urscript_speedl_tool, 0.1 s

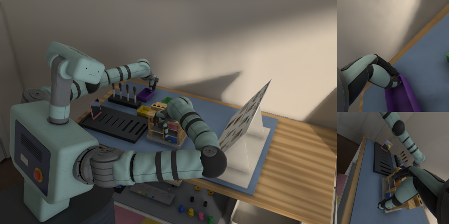R -14 857 1095, -5 100 8, -49 -9 87, 68, tips 13 -1 104, 18 79 105, 3 80 105. L -68 984 1605, 0 100 0, -35 0 -94, 12, tips 13 -25 105, 18 -43 105, 4 -55 105. Base. Camera 1799, 1 58 82, 100 -2 0

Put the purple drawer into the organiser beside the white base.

speedl(in_tool([0.000, 0.000, 0.000, 0.00, 0.00, 0.00]), a=5) # right
rq_move(40) # right
set_thumb([0.000, 0.000, 0.000]) # right
set_index([0.000, 0.000, 0.000]) # right
set_middle([0.000, 0.000, 0.000]) # right
speedl(in_tool([-0.005, -0.002, -0.037, 0.00, 0.00, 0.00]), a=5) # left
rq_move(255) # left
set_thumb([0.000, -0.066, -0.021]) # left
set_index([0.000, 0.041, -0.020]) # left
set_middle([0.002, 0.029, -0.009]) # left
set_base([0.000, 0.000, 0.00])
